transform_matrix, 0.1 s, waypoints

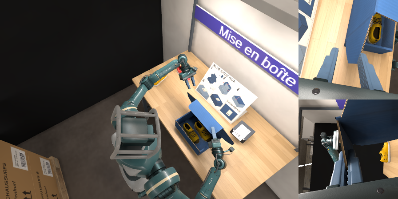R 493 -99 282, 46 88 13, 26 1 -96, 2. L 570 229 312, 3 -58 -81, -100 -3 -1, 34. Base. Camera 27 -309 1352, 19 49 -85, 86 -50 -10
right matrix: 0.850 0.262 0.456 0.493 -0.475 0.011 0.880 -0.099 0.226 -0.965 0.134 0.282; gripper: 0.002
left matrix: 0.015 -1.000 0.026 0.570 -0.814 -0.027 -0.580 0.229 0.581 -0.012 -0.814 0.312; gripper: 0.034
base: 0.000 0.000 0.000

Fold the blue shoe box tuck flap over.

right matrix: 0.594 0.738 0.320 0.510 -0.494 0.021 0.869 -0.100 0.635 -0.674 0.377 0.254; gripper: 0.000
left matrix: 0.022 -0.999 0.027 0.570 -0.811 -0.034 -0.584 0.229 0.585 -0.009 -0.811 0.311
